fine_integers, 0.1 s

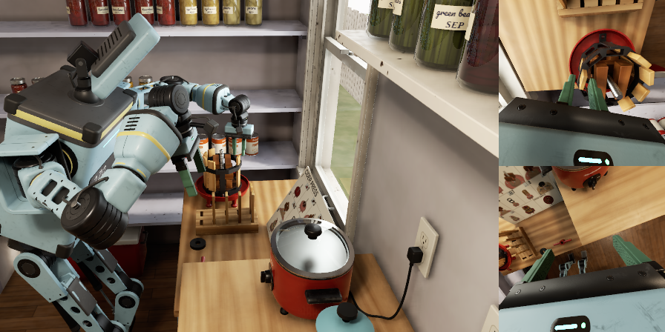R 442 -234 491, 26 0 -97, 0 -100 0, 110. L 479 464 236, -1 0 -100, -99 13 1, 25. Base. Camera 638 -1146 1004, -6 89 -46, 100 8 1
44250,-23402,49060,31141,22,4102,11000,47927,46361,23556,20737,-23524,-87,2490,0,0,0

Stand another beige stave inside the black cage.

44281,-23429,49023,31145,22,4095,11000,49589,42287,25171,21488,-22812,5,2490,-1,4,-1
